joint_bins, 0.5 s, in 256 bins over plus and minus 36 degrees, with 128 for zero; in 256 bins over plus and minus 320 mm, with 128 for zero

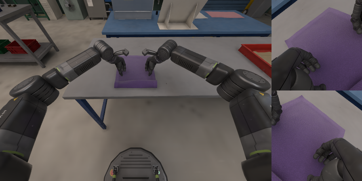R joints 86 27 -80 75 68 -62 42, 637 -86 39, -15 15 -98, 97 19 -12, 38, tips 15 20 124, 21 73 125, 4 74 126, -13 74 122, -28 75 109. L joints 81 27 -71 75 63 -67 40, 635 88 39, -15 -16 -98, -98 19 12, 38, tips 15 -21 124, 21 -73 125, 4 -73 125, -13 -74 122, -28 -76 109. Torso joints 213. Base. Head 0 46. Camera 135 0 490, 60 0 -80, 0 -100 0

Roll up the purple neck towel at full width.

108 118 122 104 127 147 117 103 128 128 128 128 128 128 128 128 128 128 128 128 128 128 128 110 119 121 104 127 148 118 100 128 128 128 128 128 128 128 128 128 128 128 128 128 128 128 144 128 128 128 128 128
